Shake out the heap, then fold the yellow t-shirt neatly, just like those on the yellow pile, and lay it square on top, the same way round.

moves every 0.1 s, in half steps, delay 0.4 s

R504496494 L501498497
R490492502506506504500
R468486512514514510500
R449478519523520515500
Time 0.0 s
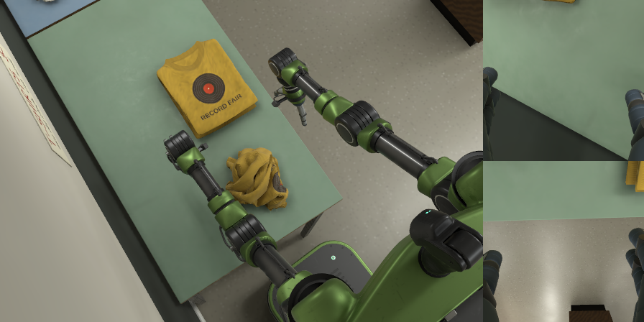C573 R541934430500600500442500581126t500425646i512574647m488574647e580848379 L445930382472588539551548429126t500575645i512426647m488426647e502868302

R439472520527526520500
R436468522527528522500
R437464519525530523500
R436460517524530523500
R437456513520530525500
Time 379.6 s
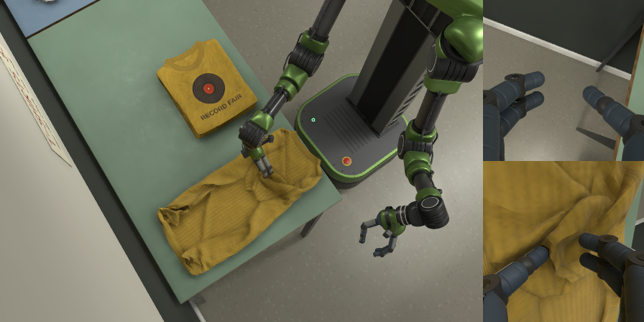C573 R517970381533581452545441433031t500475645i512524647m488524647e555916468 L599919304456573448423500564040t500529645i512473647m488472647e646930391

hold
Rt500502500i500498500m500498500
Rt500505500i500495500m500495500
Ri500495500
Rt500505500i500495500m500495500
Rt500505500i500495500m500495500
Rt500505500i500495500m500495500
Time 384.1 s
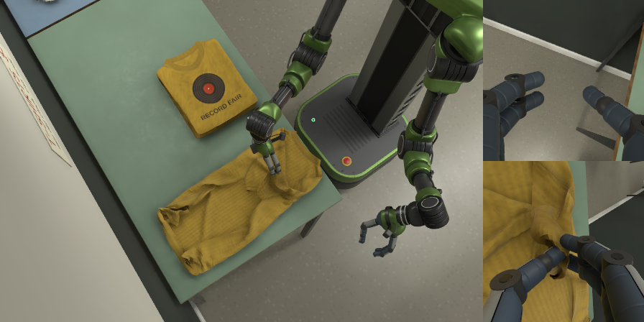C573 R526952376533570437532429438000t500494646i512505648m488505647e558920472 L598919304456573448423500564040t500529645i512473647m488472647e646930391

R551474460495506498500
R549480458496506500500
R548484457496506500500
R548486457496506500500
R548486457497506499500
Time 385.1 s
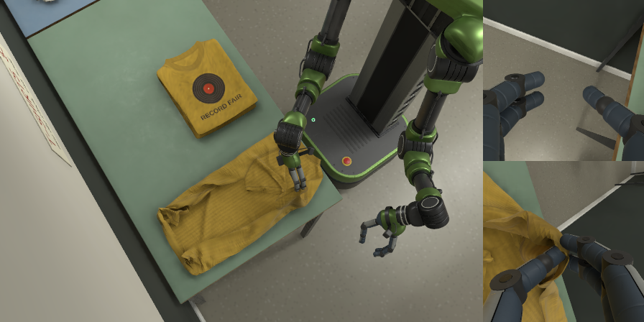C573 R547942358528565430524424439000t500494646i512505648m488505647e566918464 L599919304456573448423500564040t500529645i512473647m488472647e646930391

R542524457503504503500
R542526457505504502500
R542526457504506500500
R542526457504506500500
R537522461
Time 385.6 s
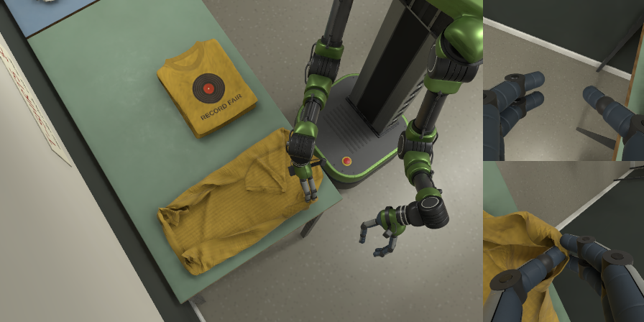C573 R555943349525565429522424438000t500494646i512505648m488505647e569914459 L599919304456573448423500564040t500529645i512473647m488472647e646930391

R520508484
R496492512498500501500
R480478531496498500500
R472474538496496500500
R480480531
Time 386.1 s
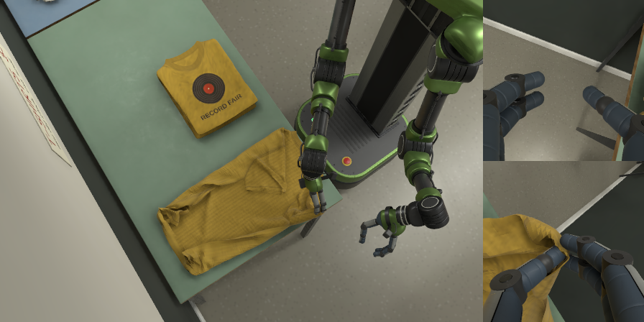C573 R563949339522568430520426435000t500494646i512505648m488505647e573909452 L599919304456573448423500564040t500529645i512473647m488472647e646930391

hold
hold
R500496504
hold
hold
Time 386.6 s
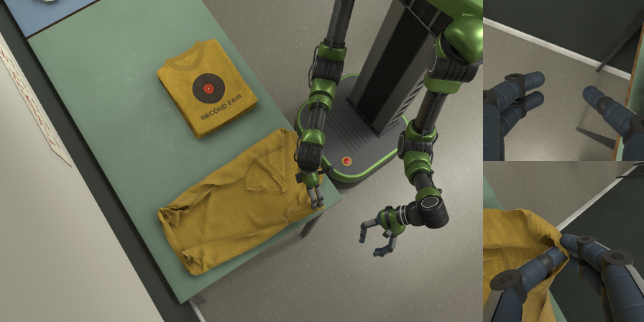C573 R560945344523566429521425437000t500494646i512505648m488505647e572912455 L598919304456573448423500564040t500529645i512473647m488472647e646930391

R489490517
R479482529497498499500
R469478542497496499500
R463480550495494498500
R462484553495494498500
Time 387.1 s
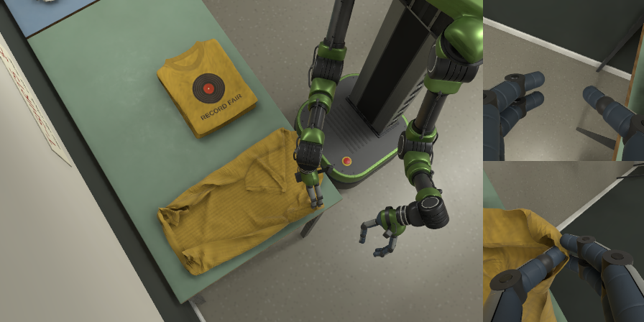C573 R560945345524566429521425437000t500494646i512505648m488505647e572912455 L599919304456573448423500564040t500529645i512473647m488472647e646930391

R461484555495494498500
R461486555496494500500
R459486556497492499500
R461498555
R461508555500492500500 L496496508
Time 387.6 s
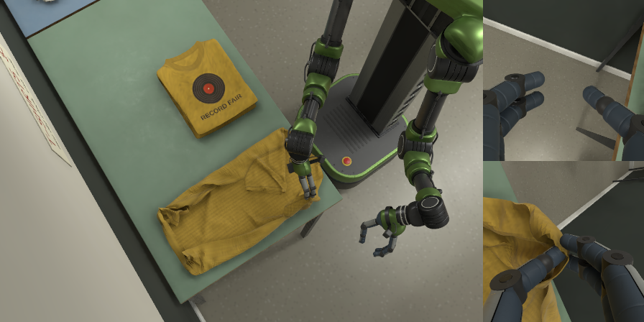C573 R553942353526564428522424440000t500494646i512505648m488505647e569916461 L598919304456573448423500564040t500529645i512473647m488472647e646930391

R463518554500492500500 L477496530500506500500
R463522554501492502500 L456494559500510500500
R463524554503492501500 L441492582500514500500
R463526554503492501500 L436492592500516500500
R467532549503492501500 L438490598500516500500
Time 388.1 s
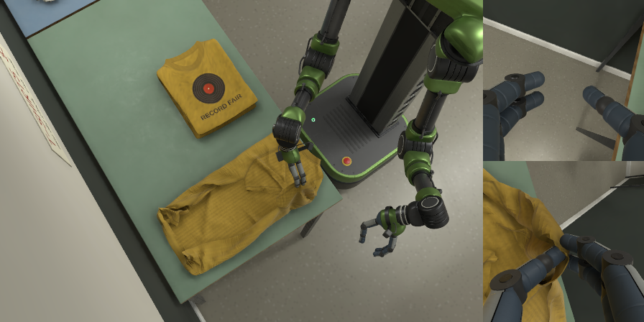C573 R545941364530563429525423442000t500494646i512505648m488505647e566920467 L598919304456573448423500564040t500529645i512473647m488472647e646930391

R472540545505492502500 L441492599502516499500
R474544540506494504500 L446490601502516499500
R476548539508494505500 L450490602502516499500
R477550541508494505500 L456490604500518500500
R479550540508494504500 L460488605500518500500
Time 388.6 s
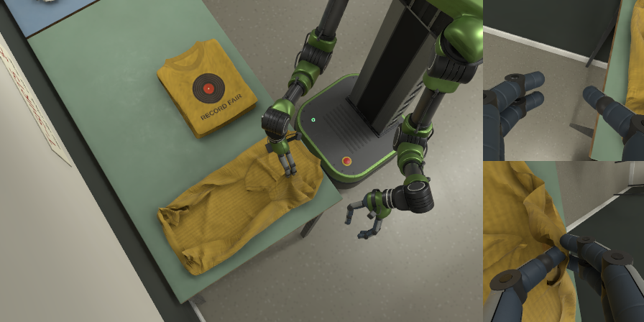C573 R537948375534565432529424442000t500494646i512505648m488505647e564923475 L585918323451573453430500572040t500529645i512473647m488472647e643933400

R479548536508494504500 L465488607500516500500
R481548530508494504500 L470486607500516500500
R486548526508494505500 L474488608500516500500
R488544524507494506500 L478488602502516499500
R492532518506496504500 L487490573
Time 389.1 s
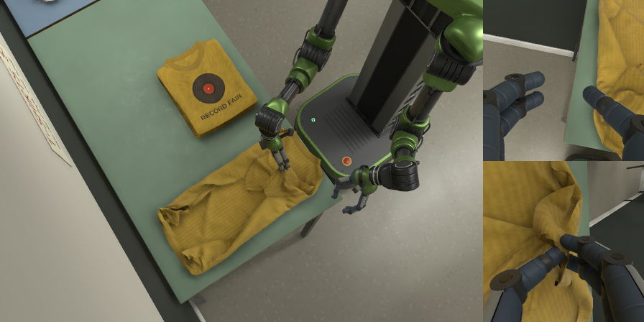C573 R533957381535569437533428440000t500494646i512505648m488505647e564925478 L577917341447574458438500579040t500529645i512473647m488472647e642935407

L495494543
hold
hold
hold
L501498502
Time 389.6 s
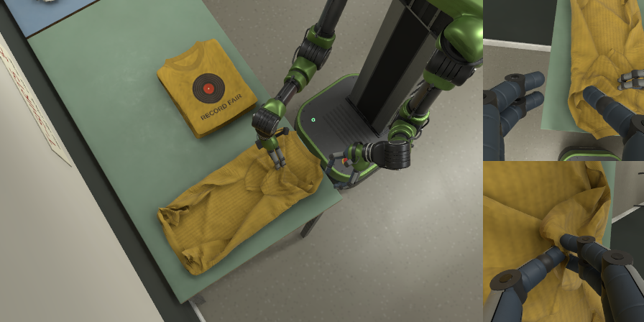C573 R530966386535573441538432438000t500494646i512505648m488505647e563926480 L572914360444574464446500584040t500529645i512473647m488472647e644936415

R499502503
R497510503501498502500
R494516507503498503500
R494520507503498503500
R489518506503498503500
R484512504503498503500
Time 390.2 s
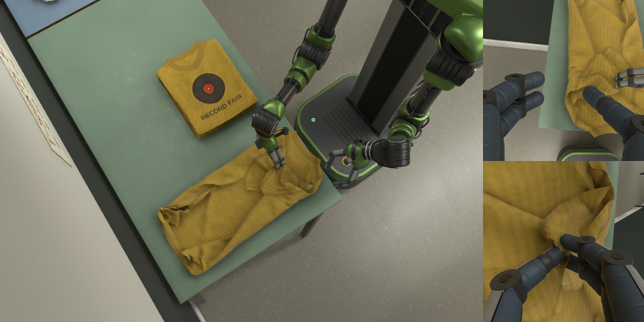C573 R530967386535573442538432437000t500494646i512505648m488505647e563926480 L572914361444574464446500584040t500529645i512473647m488472647e644936416

R480506503
R477504502503498501500
R477502500503498501500
R477500500503496501500
R477500500
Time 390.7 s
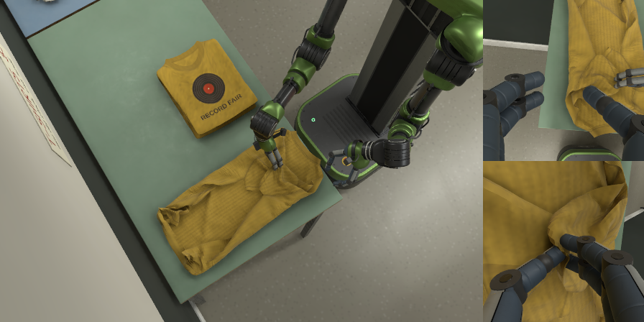C573 R528970387535575444540434436000t500494646i512505648m488505647e563925479 L572914361444574464446500584040t500529645i512473647m488472647e644936416

R477500502
R475500503
R475498503500498500500
R477498502
R477498502500498500500
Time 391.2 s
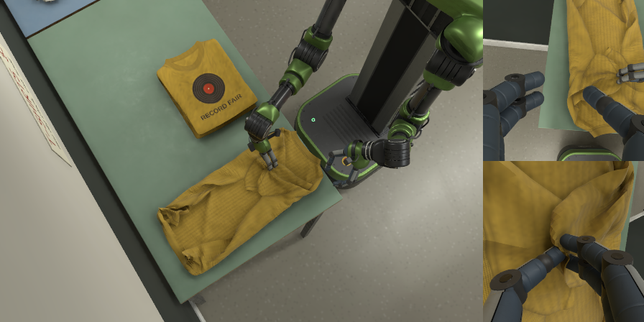C573 R523971387535577446542436436000t500494646i512505648m488505647e560923477 L572914361444574464446500584040t500529645i512473647m488472647e644936416

R481498501
hold
hold
hold
hold
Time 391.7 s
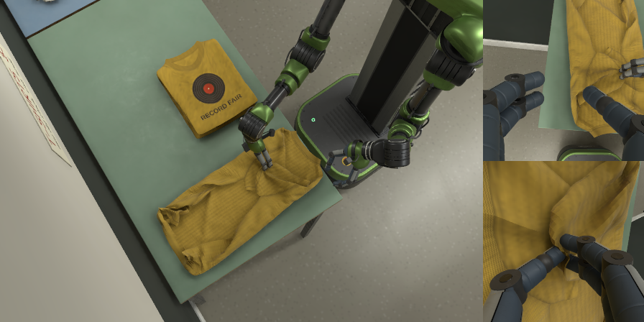C573 R518971387536577447543436436000t500494646i512505648m488505647e557921475 L572914361444574464446500584040t500529645i512473647m488472647e644936416

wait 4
Rt500523487i500481490m500482491
Rt500511493i500492494m500493495
Rt500494498i500508499m500508499
Rt500486499i500515499m500512499
Rt500483501i500516500m500516501
Rt500488501i500511500m500511501
Rt500495501i500504500
Rm500501500
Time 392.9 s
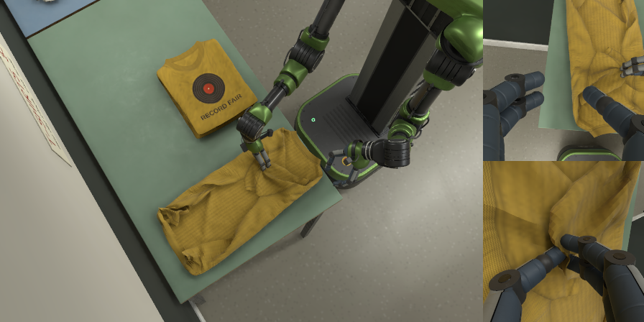C573 R517971387536577447543436436000t500494645i512506647m488506646e556921475 L572914361444574464446500584040t500529645i512473647m488472647e644936416

Rt500501500
Rt500501500
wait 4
R495494510t500494500i500506500m500506500
R490490519
R486486526i500505500m500505500
R486484526
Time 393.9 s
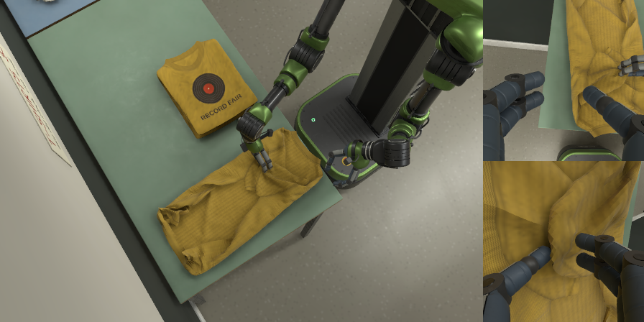C573 R517971387536577447543436436024t500479646i512520646m488520647e556921475 L572914361444574464446500584040t500529645i512473647m488472647e644936416

R488472524497506499500
R491460521493514498500
R492452518492520496500
R494450519492524495500
R494448517492524495500
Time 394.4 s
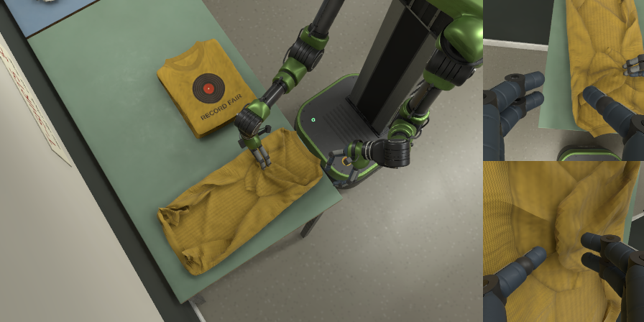C573 R515969390536577447543436436036t500473646i512526647m488526647e556921476 L572914361444574464446500584040t500529645i512473647m488472647e644936416

R494448513490526495500
R496456500489530498500
R497464482487536500500
R498470471487540500500
R498472467487542500500
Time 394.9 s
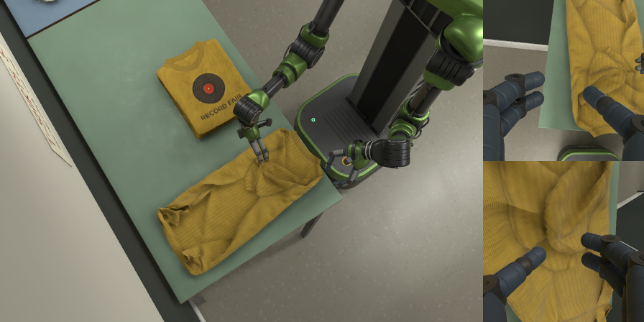C573 R513959393529573438532431434036t500473646i512526647m488526647e557924481 L572914361444574464446500584040t500529645i512473647m488472647e644936416

R498470467487544500500
R499468468487544500500
R498466473485544499500
R498466477485542499500
R499464481484542497500
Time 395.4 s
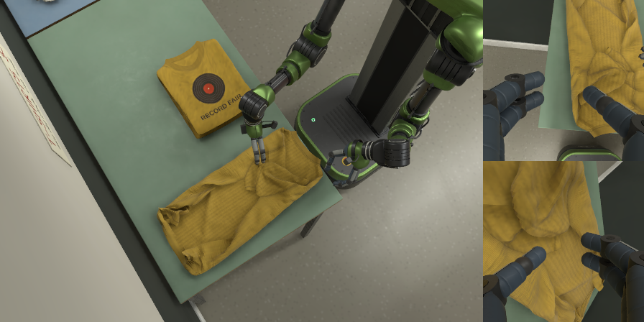C573 R511952389512567427514426434036t500473646i512526647m488526647e559926483 L572914361444574464446500584040t500529645i512473647m488472647e644936416

R499464485483542496500
R500464489483542494500
R501462491483540494500
R500462496483540494500
R501462497482540492500
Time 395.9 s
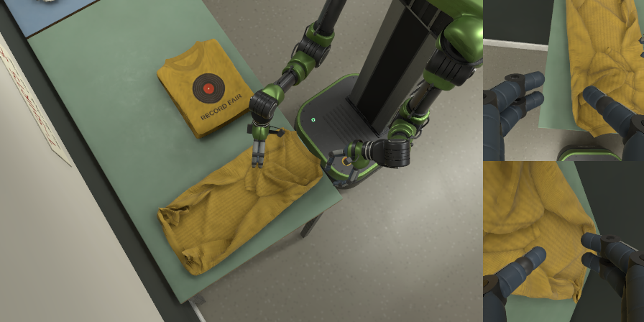C573 R510946383488560420494420441036t500473646i512526647m488526647e563927483 L572914361444574464446500584040t500529645i512473647m488472647e644936416

R504464500481540490500
R505464502481540490500
R505464507481538488500
R506466511482536487500
R506476511488526490500
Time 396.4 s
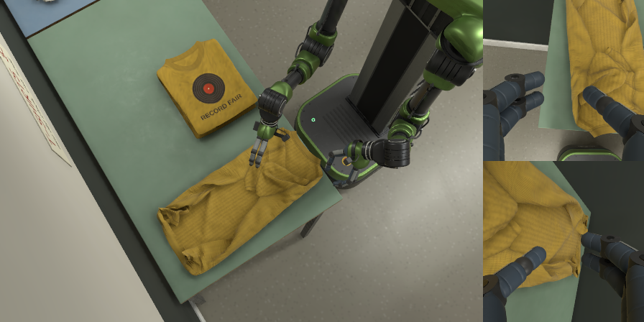C573 R510938381468551420475414455036t500473646i512526647m488526647e566929484 L572914361444574464446500584040t500529645i512473647m488472647e644936415

hold
R501494504
R501496502498502501500
hold
hold
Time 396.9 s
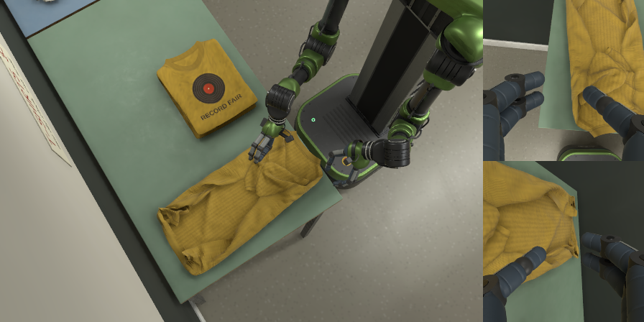C573 R510932382453545424460413473036t500473646i512526647m488526647e569930486 L572914361444574464446500584040t500529645i512473647m488472647e644936415

R505488507494512496500
R507478512488522490500
R511472517484530485500
R514470520481534484500
R515472524480536482500
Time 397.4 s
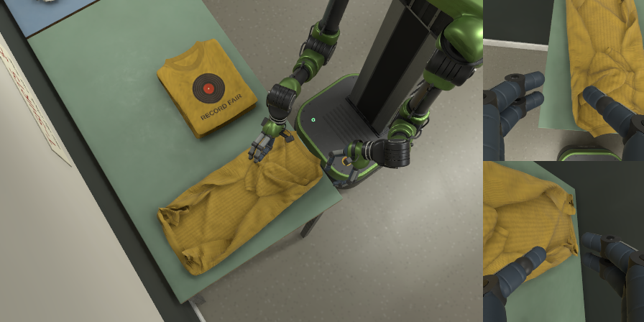C573 R510932382452545425459412474036t500473646i512526647m488526647e569930486 L572914361444574464446500584040t500529645i512473647m488472647e644936415

R516472526480536480500
R519472527480534480500
R521474528479534478500
R523476532481532477500
R525478533481532477500
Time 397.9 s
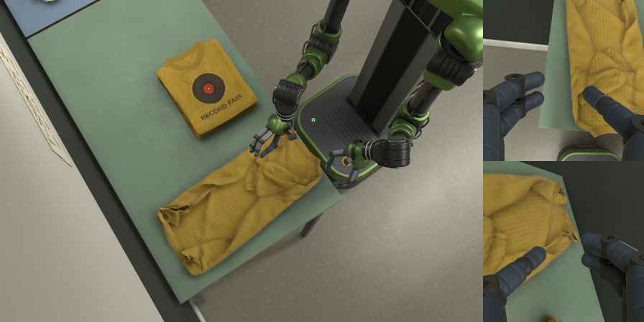C573 R512926386441542432446416495036t500473646i512526647m488526647e572931488 L572914361444574464446500584040t500529645i512473647m488472647e644936415

R526480535480532475500
R528480534480532475500
R530480536481530473500
R532482535481528473500
R535486536481528471500
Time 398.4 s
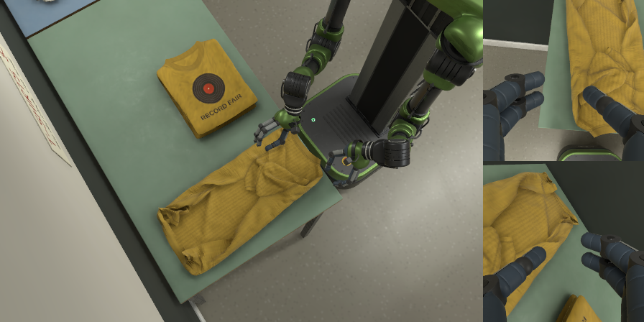C573 R516922392432543441436426520036t500473646i512526647m488526647e575933492 L572914361444574464446500584040t500529645i512473647m488472647e644936415

R537486537483528470500
R540488538482528468500
R542486538482526468500
R544488537481526466500
R546490538483524466500
